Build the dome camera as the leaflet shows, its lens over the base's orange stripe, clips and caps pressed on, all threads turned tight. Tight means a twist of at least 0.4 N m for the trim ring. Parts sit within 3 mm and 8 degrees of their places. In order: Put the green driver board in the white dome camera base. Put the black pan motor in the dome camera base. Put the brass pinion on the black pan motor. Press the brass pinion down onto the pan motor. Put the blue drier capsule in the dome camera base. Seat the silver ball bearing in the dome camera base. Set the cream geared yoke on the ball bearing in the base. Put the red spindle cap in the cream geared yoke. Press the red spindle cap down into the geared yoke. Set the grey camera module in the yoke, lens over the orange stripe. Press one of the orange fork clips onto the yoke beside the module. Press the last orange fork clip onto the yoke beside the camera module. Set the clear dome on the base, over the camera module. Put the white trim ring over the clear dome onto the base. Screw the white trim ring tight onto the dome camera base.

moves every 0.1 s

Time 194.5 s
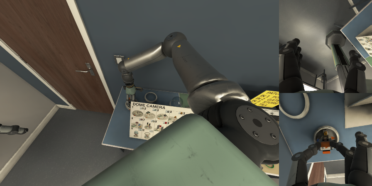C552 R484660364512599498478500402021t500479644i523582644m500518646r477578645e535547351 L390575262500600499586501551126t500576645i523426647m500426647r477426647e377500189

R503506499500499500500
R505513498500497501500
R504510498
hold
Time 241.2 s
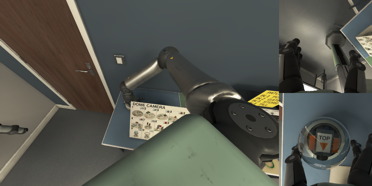C552 R480677362500594535599496511126t500428646i523603628m500575646r477603629e535561351 L390575262500600499586501551126t500576645i523426647m500426647r477426647e376500189

R507499497489459497500m500499501e541497503
R507499499493459497500e535499501
R506499502497462499500e529498500
R504499502499476500500
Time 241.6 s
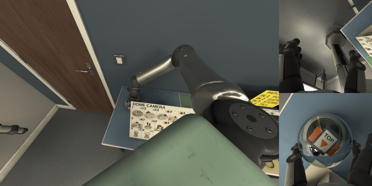C552 R482677362486597520575497566126t500424645i523602629m500574647r477603629e551560352 L390575262500600499586501551126t500576645i523426647m500426647r477426647e377500189

R502499500
hold
R501500499500500500500
hold
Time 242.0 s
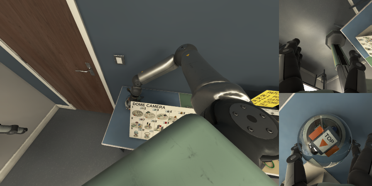C552 R482677362485597519570497571126t500424645i523602629m500574647r477603629e552559352 L390575262500600499586501551126t500576645i523426647m500426647r477426647e377500189

R501501499t500502500m500498500
R501506500t500505500m500495500
R501510501500500501500
R501507501t500503499m500496499
